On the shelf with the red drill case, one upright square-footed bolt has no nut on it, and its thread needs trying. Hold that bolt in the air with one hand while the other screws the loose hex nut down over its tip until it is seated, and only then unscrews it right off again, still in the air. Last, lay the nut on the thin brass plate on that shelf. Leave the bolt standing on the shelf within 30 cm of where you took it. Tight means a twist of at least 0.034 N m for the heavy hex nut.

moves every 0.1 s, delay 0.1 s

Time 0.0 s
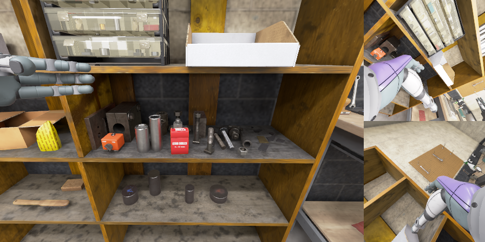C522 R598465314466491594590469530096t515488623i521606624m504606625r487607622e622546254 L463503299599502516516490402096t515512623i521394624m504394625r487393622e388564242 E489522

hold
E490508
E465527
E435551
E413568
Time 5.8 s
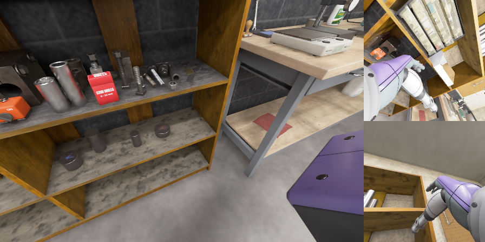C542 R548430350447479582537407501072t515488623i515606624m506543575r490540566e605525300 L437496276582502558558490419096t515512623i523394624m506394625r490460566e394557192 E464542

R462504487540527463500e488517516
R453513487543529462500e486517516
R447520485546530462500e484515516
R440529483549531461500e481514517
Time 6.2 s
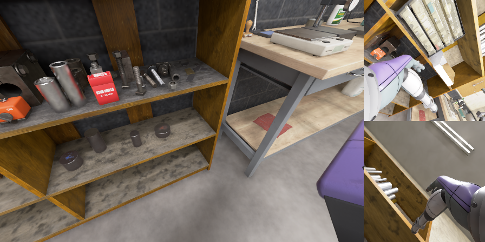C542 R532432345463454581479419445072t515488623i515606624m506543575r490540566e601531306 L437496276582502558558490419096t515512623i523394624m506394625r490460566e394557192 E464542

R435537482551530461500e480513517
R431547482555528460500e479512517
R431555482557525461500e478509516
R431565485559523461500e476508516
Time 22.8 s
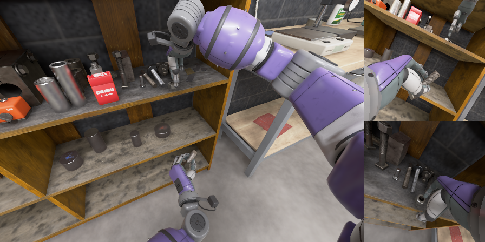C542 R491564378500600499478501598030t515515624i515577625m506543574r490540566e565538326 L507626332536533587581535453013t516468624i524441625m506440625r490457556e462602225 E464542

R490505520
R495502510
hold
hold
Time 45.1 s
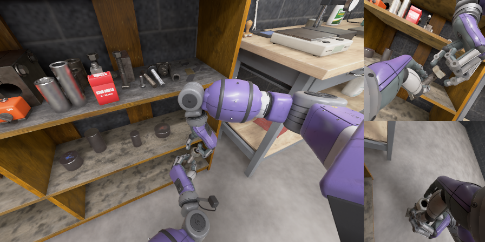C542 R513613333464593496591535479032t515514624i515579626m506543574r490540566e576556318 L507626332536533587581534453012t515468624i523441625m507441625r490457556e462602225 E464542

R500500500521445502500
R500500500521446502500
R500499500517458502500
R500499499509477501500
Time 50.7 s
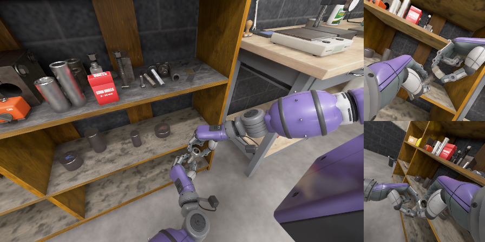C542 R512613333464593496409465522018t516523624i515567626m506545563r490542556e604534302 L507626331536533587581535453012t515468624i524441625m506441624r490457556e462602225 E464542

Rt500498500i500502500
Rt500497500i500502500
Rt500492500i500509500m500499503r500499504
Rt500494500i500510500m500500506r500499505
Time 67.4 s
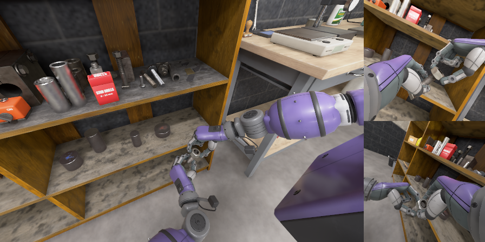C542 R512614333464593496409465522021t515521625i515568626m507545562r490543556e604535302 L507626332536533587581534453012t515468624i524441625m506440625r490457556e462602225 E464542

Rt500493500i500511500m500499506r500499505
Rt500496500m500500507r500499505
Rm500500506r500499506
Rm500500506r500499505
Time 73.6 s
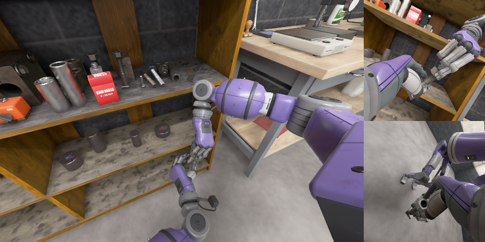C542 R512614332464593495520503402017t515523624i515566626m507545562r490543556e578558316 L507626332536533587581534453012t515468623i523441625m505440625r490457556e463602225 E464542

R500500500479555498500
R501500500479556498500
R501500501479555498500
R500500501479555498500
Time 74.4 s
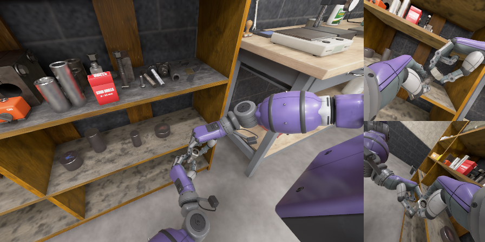C542 R511614333463593496408463491017t516523625i515566626m507545562r490543556e601543304 L507626332536533587581535453012t515468623i523441625m505441625r490457556e462602225 E464542

R502501499492522498500
R501501499
R500501499500500500500
hold
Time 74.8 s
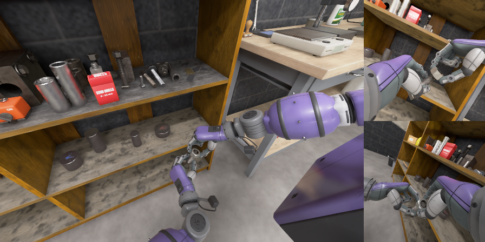C542 R512614333464593496409465523017t516523625i515566626m507545562r490543556e604536302 L507626331536533587581534453012t515468623i524441625m505441625r490457556e462602225 E464542

R500500499
Rt500506499i500494499
Rt501500500i500499500
Rt500499500i500501500
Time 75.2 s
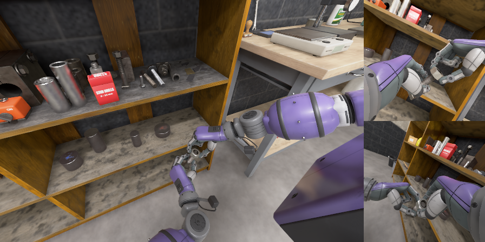C542 R512614333464593496409465522018t516523625i515566626m507545562r490543556e604536302 L507626331536533587581534453012t515468623i524441625m505441625r490457556e462602225 E464542

Rt500498500i501501500
Rt500498500i501502500
Rt500497500i500502500
Rt500493500i500510500m500499504r500499504
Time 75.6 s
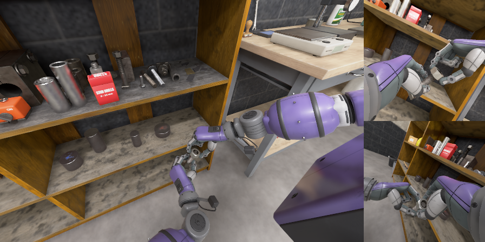C542 R512614333464593496409465522021t516520625i516569626m507545562r490543556e604536302 L507626331536533587581534453012t515468623i524441625m505441625r490457556e462602225 E464542

Rt499492500i499511500m500498507r500499505
Rt499496500i500508499m499499509r500499505
Rr500499505
Rm500500505r500499505
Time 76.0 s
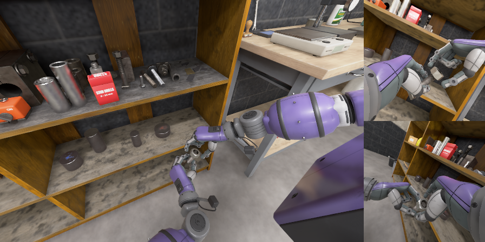C542 R512614333464593496409465522032t515514625i515579626m506543570r490541561e604536302 L507626332536533587581534453012t515468623i524441625m505441625r490457556e462602225 E464542

Rm500500503
hold
R501500500r500500501
R500500500505489501500
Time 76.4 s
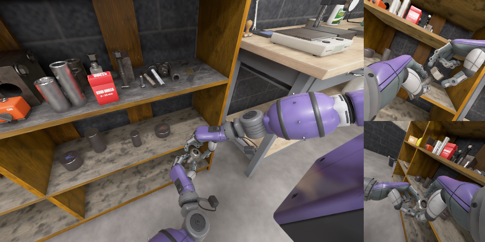C542 R512614333464593496409465522032t515514625i515579625m506543574r490541565e604536302 L507626332536533587581534453012t515468623i524441625m505441625r490457556e462602225 E464542

R500500499513468502500
R500500499519452502500e487530509
R501500500521446501500
R501500500521445501500
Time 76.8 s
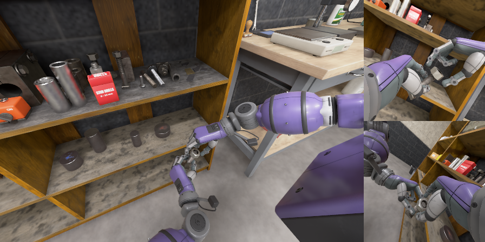C542 R512614332463593497412464471032t515514625i515579625m506543574r490540566e602543303 L507626331536533587581534453012t515468623i524441625m505441625r490457556e462602225 E464542

R501501500521445501500
R501500500521445502500
R500500500521445502500
R500500500522444501500
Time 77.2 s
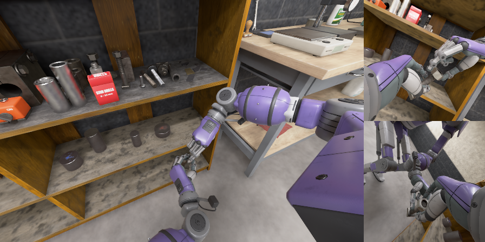C542 R512615332463593496462481410032t515514625i515579625m506543574r490540566e590555310 L507626331536533587581534453012t515468623i524441625m505441625r490457556e462602225 E464542

R500499500522444501500e470504517 Lt505475491i497513495m500511495
R500499500521445502500
R500499500521445502500
R499500500522446502500
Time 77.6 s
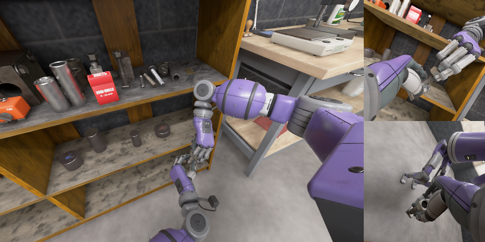C542 R513615332463593496538511408032t515514625i515579625m506543574r490540566e578558316 L507626331536533587581534453012t515468624i522441625m506441625r490457556e463602225 E464542

R499499500522446502500
R500499500522445502500
R500500500521445501500
R500500501521445501500
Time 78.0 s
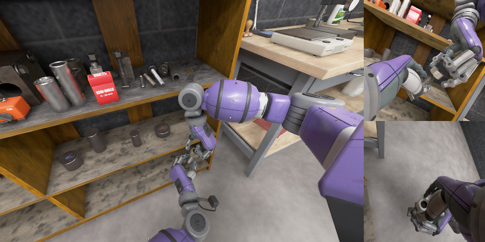C542 R512614333463593496585532458032t515514625i515579625m506543574r490540566e575557318 L507626331536533587581534453012t516468624i522441625m506441625r490457556e462602225 E464542

R500500501521446502500 Lt503475490i499512495m500509495
R500500500521446503500
R500500500521446503500e527483489
R499499500517458502500
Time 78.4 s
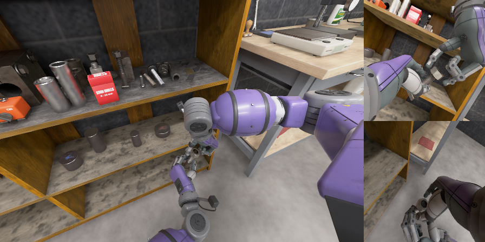C542 R512615333464593496581534548032t515514625i515579625m506543574r490540566e581554316 L507626331536533587581534453012t515468624i522441625m506441624r490457556e462602225 E464542

R500499499509477501500
hold
R500500501500500500500
L500499500
R500500500
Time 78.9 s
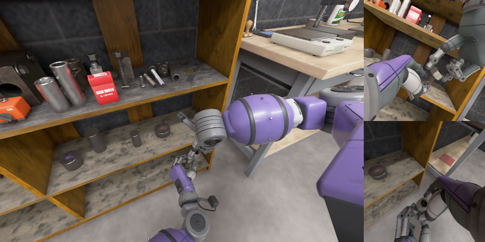C542 R512614333464593496562527574032t515514625i515579625m506543574r490540566e587550313 L507626331536533587581534453012t515468624i522441625m506441624r490457556e463602225 E464542

Rt500505500i500495500
R501501500
Rt500505500i500495500
Rt500505500i500496500
Rt500505500i500496500
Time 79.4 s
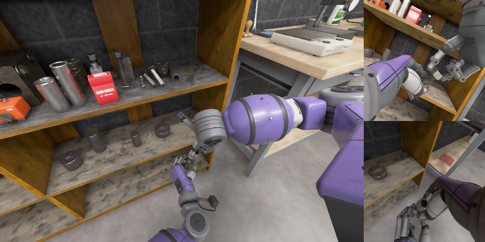C542 R512615333464593496562527573025t515519625i515575625m506543574r490540566e587550313 L507626332536533587581534453012t515468624i522441625m506441624r490457556e462602225 E464542

Rt500505500i500496500
Rt500505500i500496500
Rt500502500i500496500
Rt500500499i500496500
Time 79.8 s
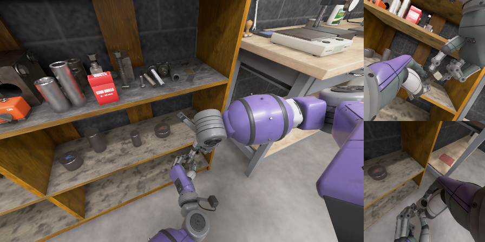C542 R512615333464593496562527573018t515523625i516570625m506543574r490540566e587550313 L507626332536533587581534453012t515468624i522441625m506441624r490457556e462602225 E464542

Rt500504499i500498500
Rt500510498i500495499m500500499r500500499
Rt501514497i501491497m500500497r500500497
Ri501489497
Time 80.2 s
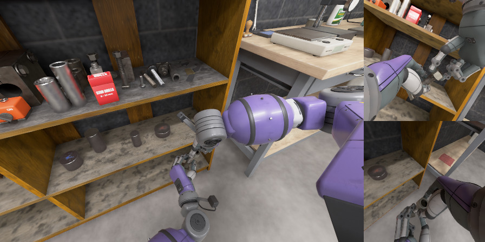C542 R512615333464593496562527573017t515524624i516569626m506543574r490540566e587550313 L507626332536533587581534453012t515468624i522441625m506441624r490457556e462602225 E464542

Rt501512497m500500497r500500497
Rm500500497r500500497
Rm500500497
R500500500496512499500m500500497r500500497
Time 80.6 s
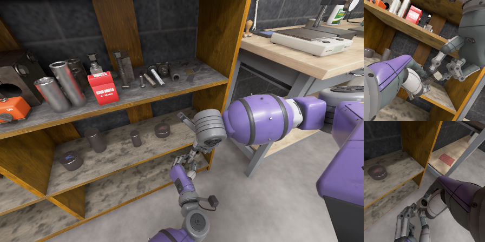C542 R512615333464593496562527573015t515526624i515569625m506544570r490541562e587550313 L507626332536533587581534453012t515468624i522441625m507441624r490457556e463602225 E464542

R501500500488533499500
R500500500481548498500m500500497r500501497
R500500500479554498500
R500499499479554497500m500500497r500501498
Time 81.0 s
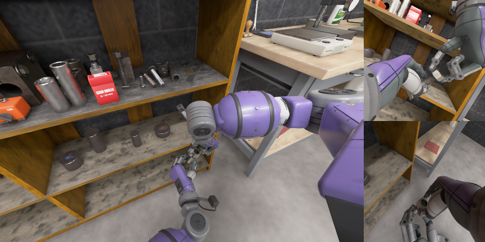C542 R512615333463593496585535539015t515526624i515568625m506544567r490541559e581554316 L507626332536533587581534453012t515468624i522441625m507441624r490457556e463602225 E464542

R500499499479554497500e485506505
R500500499478555498500m500501498r500501499
R500500500479555498500
R500500499479555498500
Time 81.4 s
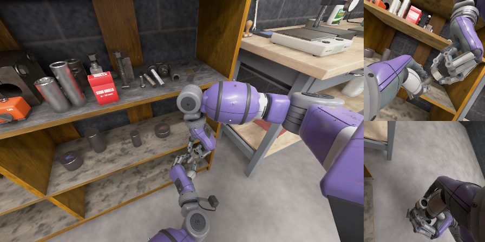C542 R512615332464593496585531459015t515526624i515568625m506544564r490542557e575557318 L507626332536533587581535453012t514468624i522441625m507441624r490457556e463602225 E464542

R499499499478555498500
R500499500479554498500
R500500500479554498500 Li499511496m499510496
R500500500480554498500
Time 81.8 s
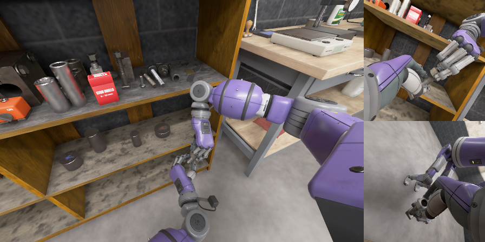C542 R512615332464593495529507404016t515526624i515568625m506545563r490543556e577559316 L507626332536533587581535453012t514468624i522441625m507441624r490457556e463602225 E464542

R500500500479555498500
R500499500479555498500e535483483
R500499500480555498500
R500500500480555498500
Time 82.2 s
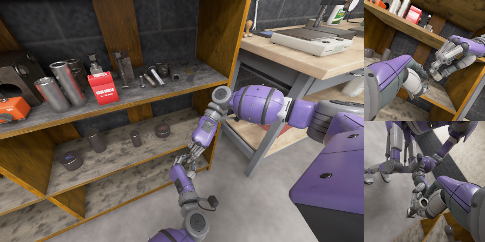C542 R512615332464593495454478414016t515526624i515568625m506545563r490543556e589556310 L507626332536533587581534453012t515468624i523441625m506440625r490457556e462602225 E464542

R500500500480554498500
R500500501479555498500
R500499500480554499500
R501500500484543498500
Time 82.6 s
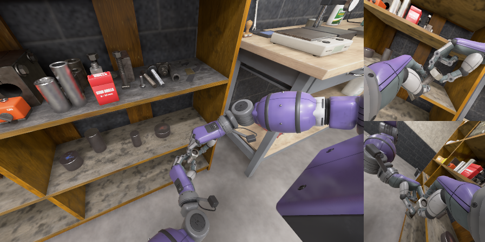C542 R511615333464593495409464481016t515526624i515568625m506545563r490543556e601544304 L507626332536533587581534453012t516468624i523441625m506441625r490457556e462602225 E464542

R501501499492522498500
hold
hold
hold
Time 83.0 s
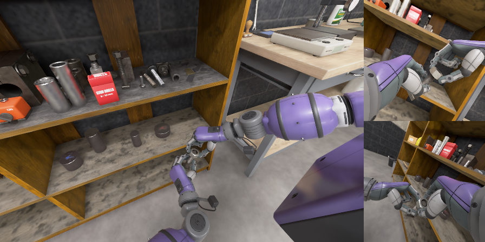C542 R512615333464593496409465523016t515526624i515568625m506545563r490543556e604537302 L507626332536533587581534453012t516468624i523441625m506441625r490457556e463602225 E464542

Rt500506499i501494499
Rt499500500i500499500
Rt500499500i500501500
Rt500499500i500502500
Rt500498500i500502500
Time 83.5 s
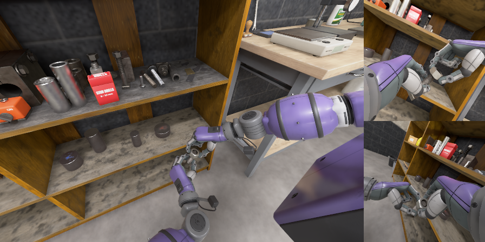C542 R512615333464593496409465522018t515524624i515569625m506545563r490543556e604537302 L507626332536533587581534453012t516468624i523441625m506441625r490457556e462602225 E464542

Rt500498500i500503500
Rt500491500i500508500m500499504r500499504
Rm500500506r500498506
Rm500500506r500498506
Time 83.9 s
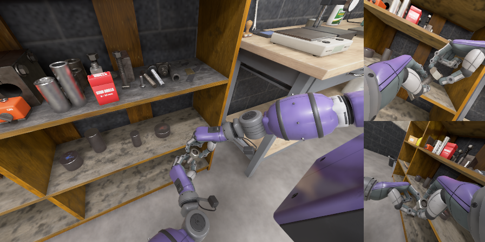C542 R512615333464593496409465522023t515521624i515574625m506544564r490542557e604537302 L507626332536533587581534453012t515468624i523441625m506441625r490457556e462602225 E464542

Ri500502500m500500506r500499505
Rm500499505r500500504
hold
Rm500500502
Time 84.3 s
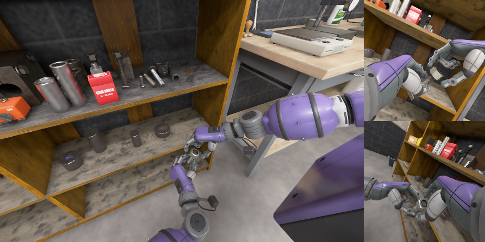C542 R512615333464593496409465522032t515514624i515579625m506544572r490540564e604537302 L507626332536533587581534453012t515468624i523441625m506441625r490457556e462602225 E464542

R501500500
R501500500505489501500
R500500499513468502500
R500500499519452502500
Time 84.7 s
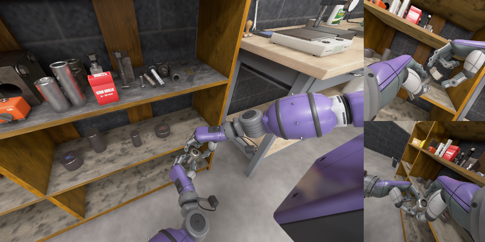C542 R512615333463593497407464510032t515514624i515579625m506544574r490541566e604537302 L507626332536533587581534453012t515468624i523441625m506441625r490457556e462602225 E464542

R501501500521446501500
R501501500521446501500e473533517
R501500500521446501500
R500499500521445502500
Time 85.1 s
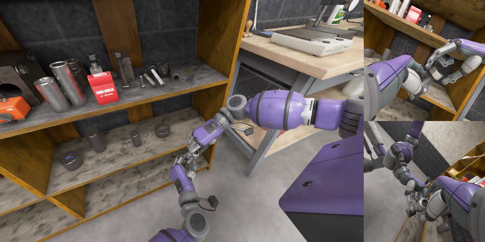C542 R512615333463593497430470435032t515514624i515579625m506544574r490541566e596551306 L507626332536533587581534453012t515468624i523441625m506441625r490457556e462602225 E464542

R500500500521444501500
R500500500521445501500
R500499500522444502500
R500499500522445502500
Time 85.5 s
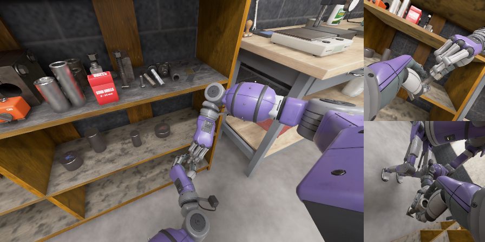C542 R512615333463593496499495400032t515514624i515579625m506544574r490541566e583558313 L507626332536533587581534453012t515468624i523441625m506441625r490457556e463602225 E464542

R499499500522444502500
R499500500521445501500
R499500500521445501500
R499500500521446502500
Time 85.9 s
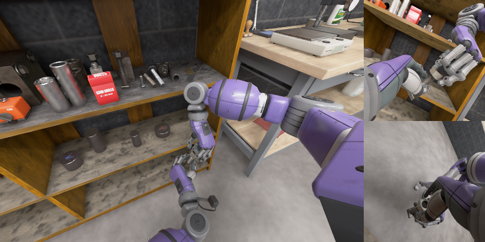C542 R512615333464593496569524432032t515514624i515579625m506544574r490541566e575559317 L507626332536533587581534453012t515468624i523441625m506441625r490457556e463602225 E464542

R500500500521445502500
R500500500521446502500
R500500500521446502500
R500499500522446502500
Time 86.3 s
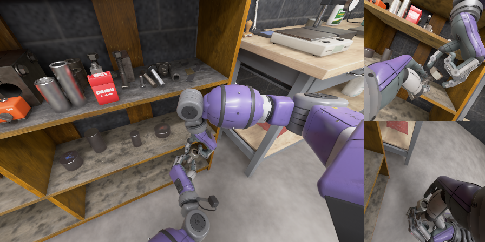C542 R512615333464593496593536498032t515514624i515579625m506544574r490541566e576557318 L507626332536533587581534453012t515468624i523441625m506441625r490457556e463602225 E464542

R500499500522445502500
R500500499516457502500
R500500499508478501500
hold
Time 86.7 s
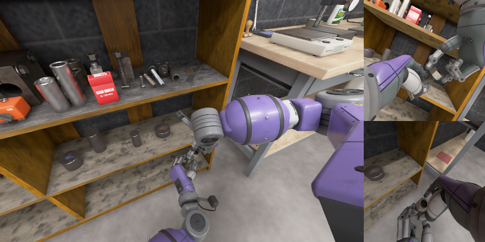C542 R512615333464593496563528572032t515514624i515579625m506544574r490541566e586552314 L507626332536533587581534453012t515468624i523441625m506441625r490457556e462602225 E464542

hold
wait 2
Rt500503500i500497500
Rt500505500i500495500
R501500501t500505500i500495500
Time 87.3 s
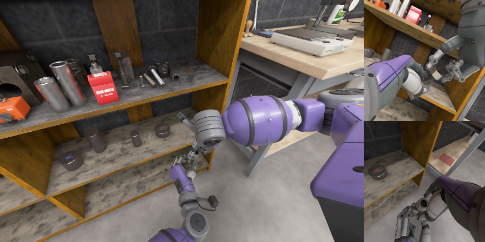C542 R512615333464593496562527573031t515515624i515578625m506544574r490541566e587551313 L507626332536533587581534453012t515468624i523441625m506441625r490457556e462602225 E464542

Rt500505500i500495500
Rt500504500i500495500
Rt500504500i500495500
Rt500504500i500495500
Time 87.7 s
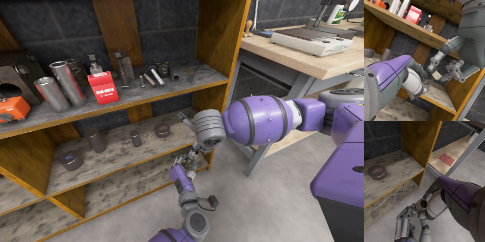C542 R512615333464593496562527573022t515520624i515572625m506544574r490541566e587551313 L507626332536533587581534453012t515468624i523441625m506441625r490457556e462602225 E464542

Rt500499500i500495500
Rt500499500i500495500
Ri500495500
Rt500503499i500498499
